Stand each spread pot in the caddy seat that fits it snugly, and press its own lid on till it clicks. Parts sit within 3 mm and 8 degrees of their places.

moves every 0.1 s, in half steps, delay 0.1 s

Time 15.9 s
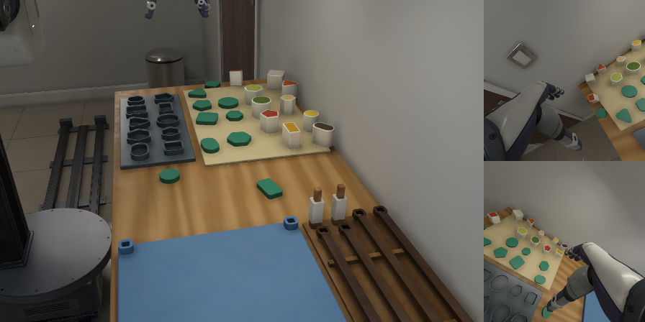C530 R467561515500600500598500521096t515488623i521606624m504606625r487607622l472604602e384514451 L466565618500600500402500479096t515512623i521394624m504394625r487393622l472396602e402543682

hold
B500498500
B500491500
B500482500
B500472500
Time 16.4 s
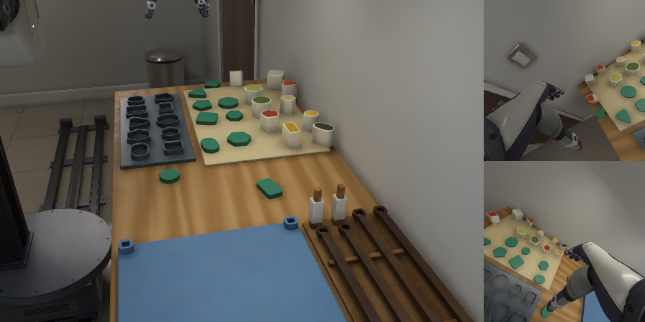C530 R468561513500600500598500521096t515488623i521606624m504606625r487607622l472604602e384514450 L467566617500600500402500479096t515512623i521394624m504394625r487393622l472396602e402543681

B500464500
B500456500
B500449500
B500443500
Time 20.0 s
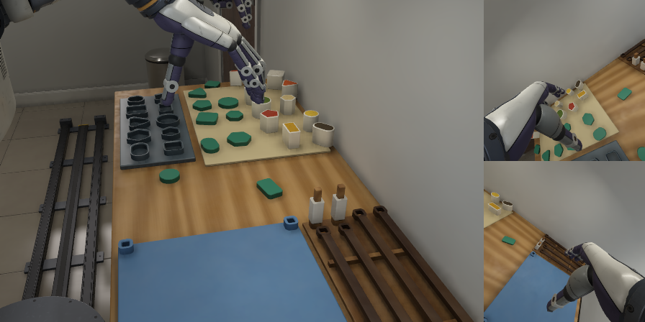C530 R492561401500600500598500521096t515488623i521606624m504606625r487607622l472604602e408515337 L491566504500600500402500479096t515510624i523397625m506396625r490460569l478462561e427543568

R478512477 L510514521499490496500t500487501i500513500m500512500
R462522459 L517524536497480493500t500488500i500511500m500512500
R454528449 L523532544496474491500t500493500i500505500m500511500
R459526454 L524530542494476491500t500494500i500505500m500505500
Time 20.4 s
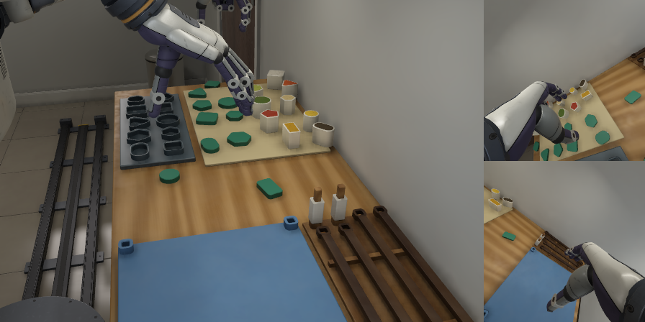C530 R486564395500600500598500521096t515488623i521606624m504606625r487607622l472604602e404521332 L493569509503600499405503470070t515496624i524413625m506410625r490460567l479461560e425545570

R469520465e487590465 L521526535495480493500t500499500i500501500
R473518472e496590472 L518522532497482495500t500490500i500505500m500503500r500500498l500500499
R475516474e496586479 L516524532497482495500t500499500i500501500m500501500r500500499l500499500
R473516474e480550488 L516522532497482493500t500490500i500506500m500506500r500500498l500500499
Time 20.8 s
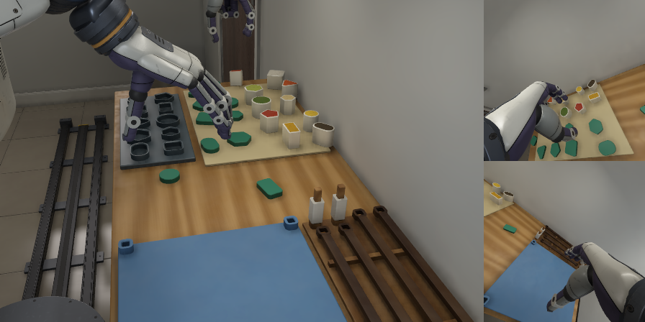C530 R480568388500600501598499521096t515488623i521606624m504606625r487607622l472604602e401540324 L497574516508600496410506457058t515489624i524417625m506415625r490460566l479461559e424549573

R473516474e455504492 L514522530497482493500t500502500i500499500m500501500r500500501l500500501
R473516472 L514520530497482493500
R473516472 L514522530497484493500
R472516469 L521526537495480493500
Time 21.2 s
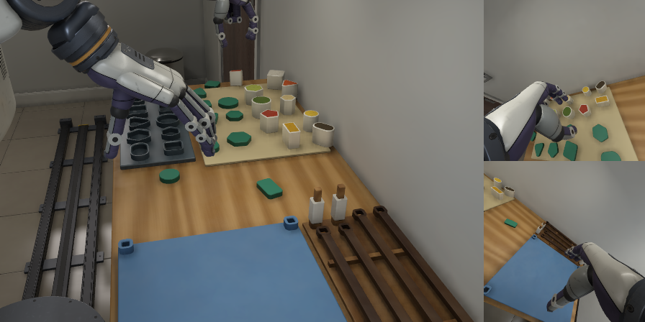C530 R475572382500600500598500521096t515488623i521606624m504606625r487607622l472604602e393544322 L500578522513599495417509446057t515489624i524417625m506417625r490460566l479461560e422552574

R466518466 L528536551494472491500
R470518467 L532544562492464488500
R478512477 L533548564493462486500e494524507
R490506488 L533548564495462487500
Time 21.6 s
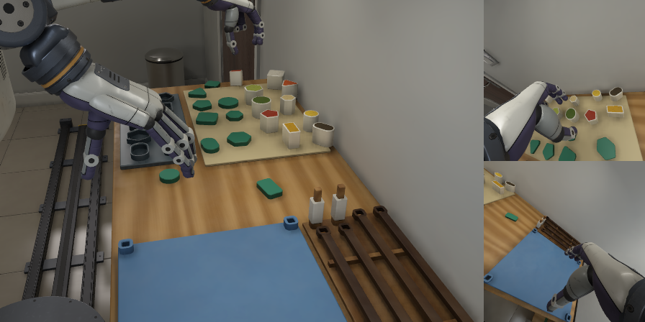C530 R469575376500600500598500521096t515488623i521606624m504606625r487607622l472604602e378537324 L506586533521598495430511430059t515490624i524417625m506416625r490460566l479461560e421557576

R497504495 L537548565495462487500
L535548565492462488500
R500500500 L535548565493462486500
L533548564493462486500
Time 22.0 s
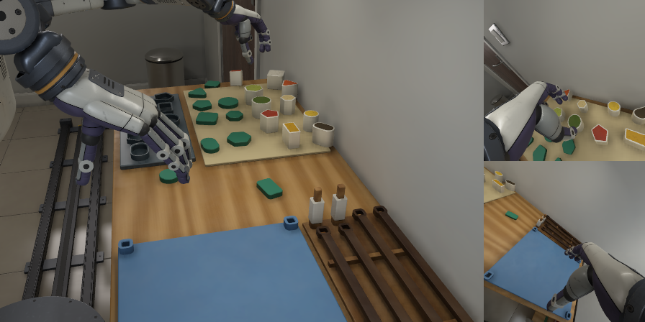C530 R468576375500600500598500521096t515488623i521606624m504606625r487607622l472604602e375536324 L514596547532595497455513412059t515490624i524417625m506416625r490460566l479461560e421563576

L534548562495462487500
L536546563495462487500e512522484
L536548563493464486500e514520483
L535548565493462486500
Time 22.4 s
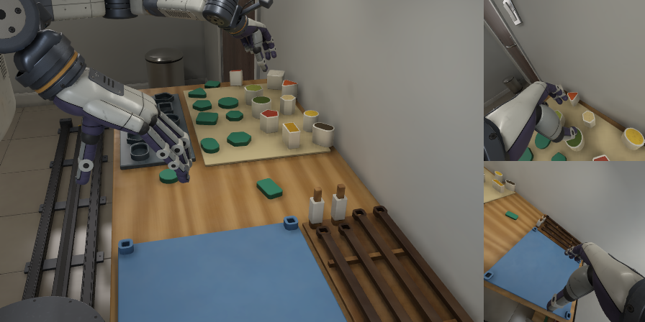C530 R468576375500600500598500521096t515488623i521606624m504606625r487607622l472604602e376536324 L521604559539592502477512403059t515490624i524417625m506416625r490460566l479461560e423567574

L533548564493462486500
L536544563493462486500
L536546563493462486500
L536544561494462489500
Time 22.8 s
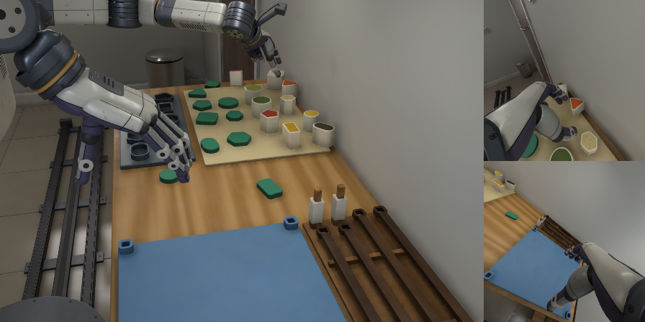C530 R468576375500600500598500521096t515488623i521606624m504606625r487607622l472604602e376536324 L528614572547588508503507400059t515490624i524417625m506416625r490460566l479461560e426572569

L534542560494464489500
L530536553494468489500
L524530542496476491500
L517520528497482493500
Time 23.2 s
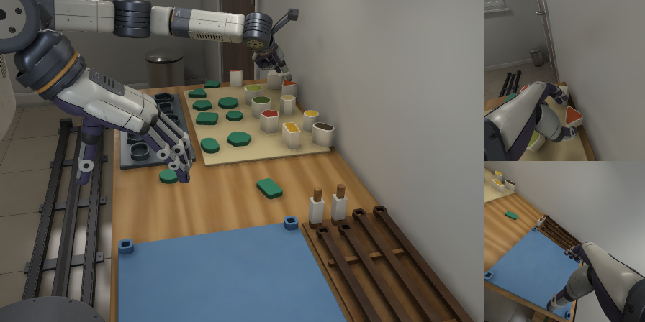C530 R468576375500600500598500521096t515488623i521606624m504606625r487607622l472604602e376536324 L535622585550585516528501404059t515490624i524417625m506416625r490460566l479461560e435576555

L509510516499490496500
L505504507500494498500
hold
hold
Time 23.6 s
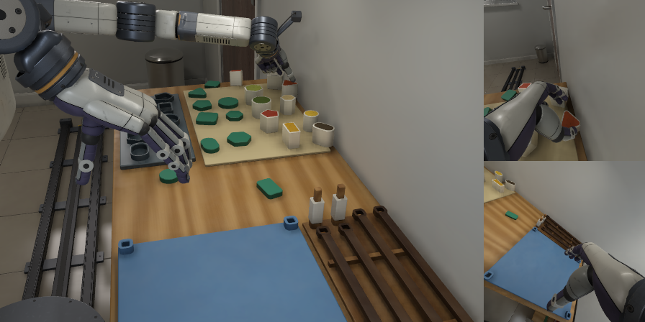C530 R468576375500600500598500521096t515488623i521606624m504606625r487607622l472604602e376536324 L536624587551584518533500406059t515490624i524417625m506416625r490460566l479461560e437576550

hold
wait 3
L501508496500502498500
L499520494498504498500
L499532494498504500500
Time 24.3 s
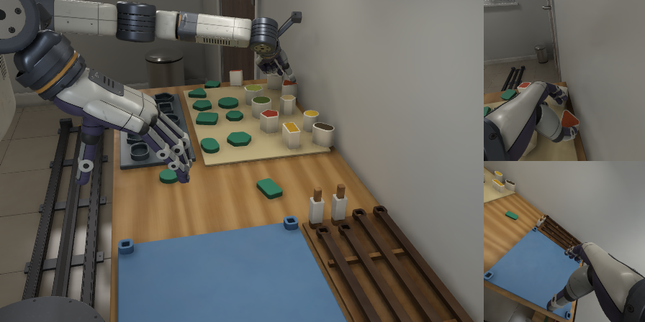C530 R468576375500600500598500521096t515488623i521606624m504606625r487607622l472604602e376536324 L536625586552584518533500405059t515490624i524417625m506416625r490460566l479461560e437576551

L500538498t500495500i500504500m500505500
L502532498t500490499i500505500m500505499r500500499l500500499
L500522500t500496500i500504500m500504500r499500500
Lt501489499i499506500m500506499r500500499
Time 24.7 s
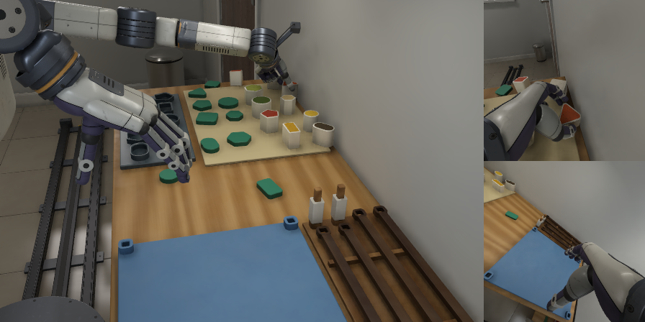C530 R468576375500600500598500521096t515488623i521606624m504606625r487607622l472604602e376536324 L536632586552584517531499405048t515484624i524421625m506421625r490460566l479461559e437580549

Lt500502500i500501500m501500500r500500501
Li500499500r500500501
Lm500497501r500500501l500500501
hold
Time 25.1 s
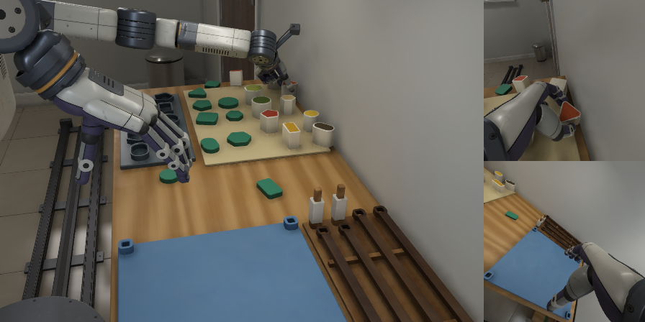C530 R468576375500600500598500521096t515488623i521606624m504606625r487607622l472604602e376536324 L536632586552584517531499405047t515484624i524422625m507422625r490460567l478461559e437580549

Lr500500499
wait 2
Lt500495500i500505500m500505500
hold
Lt500495500i500505500m500505500
Lt500496500i500505500m500505500
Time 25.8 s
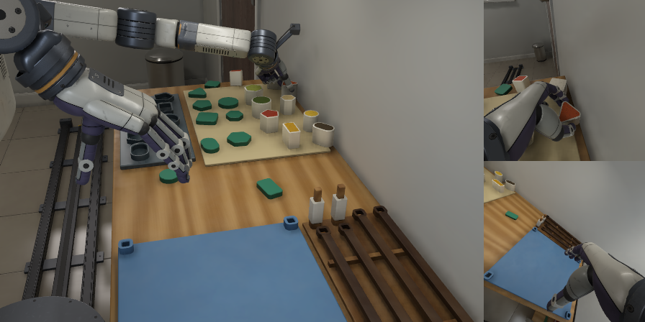C530 R468576375500600500598500521096t515488623i521606624m504606625r487607622l472604602e376536324 L536632586552584517531499405043t515482624i524425625m506424626r490460566l478461560e437580549

Lt500501500i500500499m500505500
Lt500499500i500501500m500501500
Lt501483497i499508498m500507497r500500499l501500498
Lt503467491i498516497m500513495r500500497
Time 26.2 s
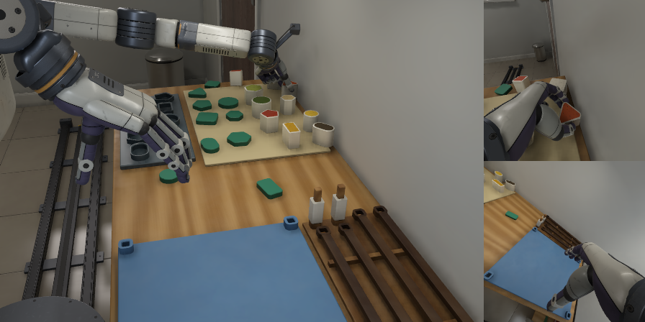C530 R468576375500600500598500521096t515488623i521606624m504606625r487607622l472604602e376536324 L536632586552584517531499405041t515483624i524426625m506428626r490460566l478461560e437580549

Lt503464488i498518496m500516494l501500497
Lt502471492i499514497m500514495r500500497
L500494500r500500497l501500497
L500480500r500500497
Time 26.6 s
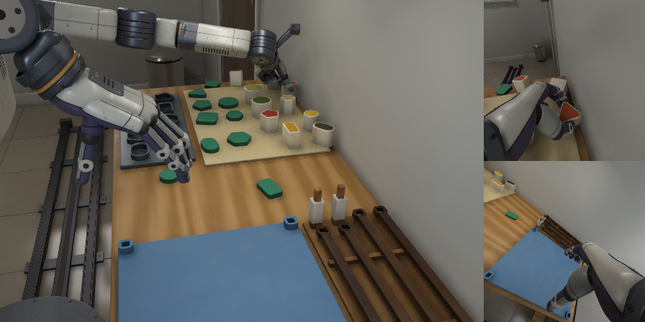C530 R468576375500600500598500521096t515488623i521606624m504606625r487607622l472604602e376536324 L536632586552584517531499405037t515479624i524427625m506427625r490460562l479461557e437580549

L498454500t503472492r500500497l500500498
L495426497r500500497l500500498e490464539
L481418492500506500500t504470491i497516496m499515495l500500498
L464436486500518500500t505466488i497518495m499517493r500499498l500499498
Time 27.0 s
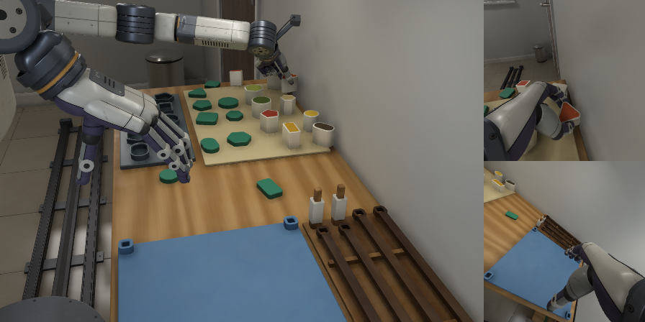C530 R468576375500600500598500521096t515488623i521606624m504606625r487607622l472604602e376536324 L536624586552584517531499405037t514479624i525427625m506428625r490460559l479461554e436576553

L443464480500528500500t506461485i497521494m499520492
L426484472500536500500t505461485l500499499
L415496466500540500500m501519493r499499499l500499499
L410500462500542500500m501518493e404500588
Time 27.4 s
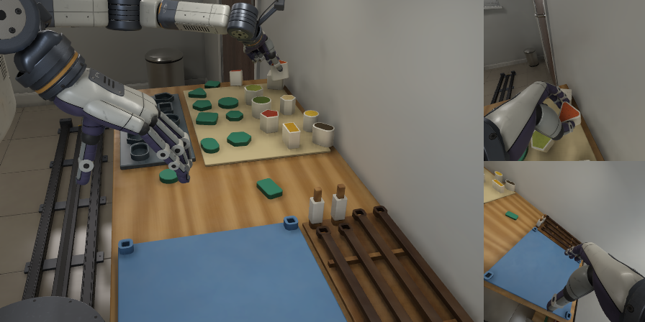C530 R468576375500600500598500521096t515488623i521606624m504606625r487607622l472604602e376536324 L526615581554584508515500401036t515478624i525427625m504429625r490459557l479460552e423574572

L410502460500544502500e402496577
L410502460500544502500r500499499l500499499e404490567
L412502463498542502500
L412500463498542500500
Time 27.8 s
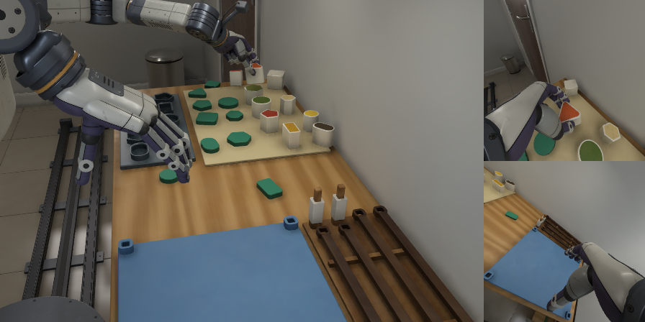C530 R468576375500600500598500521096t515488623i521606624m504606625r487607622l472604602e376536324 L508615573554584493487501401036t515478624i525427625m505429625r490458557l478459551e404574588

L412500461498544500500
L412500461500544500500
L412500461500544500500
L412500461500542502500
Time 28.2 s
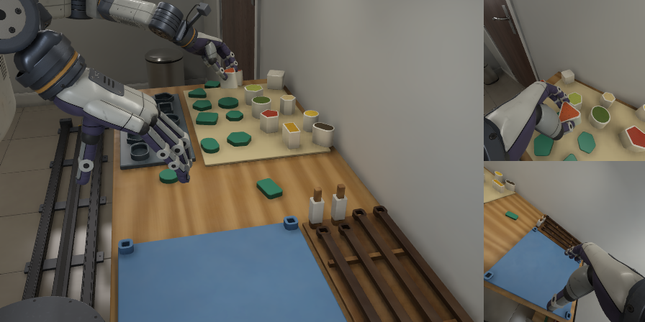C530 R468576375500600500598500521096t515488623i521606624m504606625r487607622l472604602e376536324 L489615564549584476456501410035t515478624i525427625m505429625r490458556l478458551e381571598

L414500461500542502500
L414500463500542500500
L414500463498544500500
L412500461498544500500
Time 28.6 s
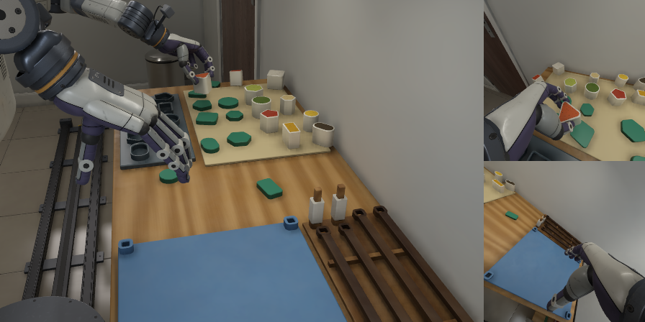C530 R468576375500600500598500521096t515488623i521606624m504606625r487607622l472604602e376536324 L471615555540584464432501426035t515478624i525427625m505429625r490458556l478458551e363567600

L414500461500542500500i496522493r500499500
L414500461500542502500
L416500462500542502500
L414500461498542500500
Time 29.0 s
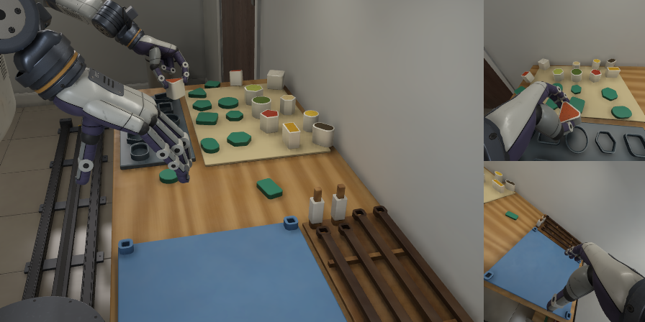C530 R468576375500600500598500521096t515488623i521606624m504606625r487607622l472604602e376536324 L456615548530584455416500446036t515478624i524427625m505429625r490457556l478458551e351562600

L418506462498542500500
L426516466500540500500e446478486
L443532471500532500500
L466546485
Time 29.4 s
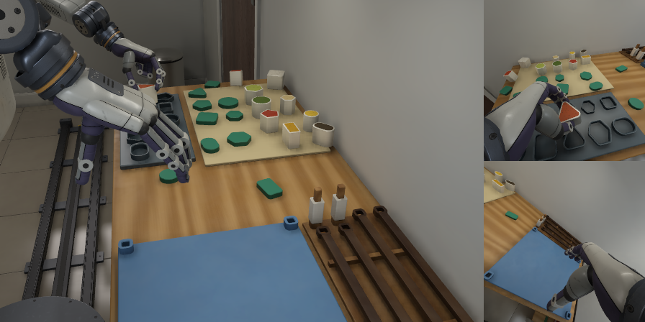C530 R468576375500600500598500521096t515488623i521606624m504606625r487607622l472604602e376536324 L437617539514584448403500474036t515478624i524427625m505429625r490457556l478458551e336556597

L485548493500506502500
L497536497
L500520500
hold
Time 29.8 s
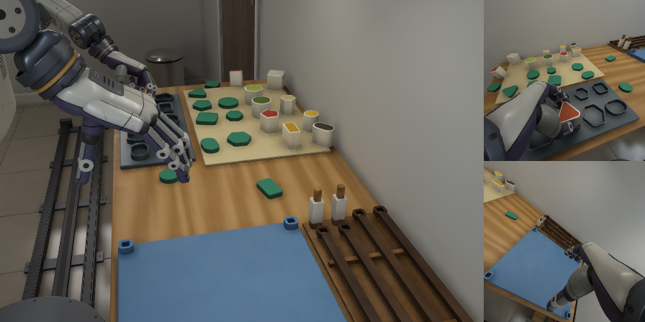C530 R468576375500600500598500521096t515488623i521606624m504606625r487607622l472604602e376536324 L434625538511584447402500479036t515478624i524427625m505429625r490457556l478458551e338556597

L498502500
hold
hold
hold
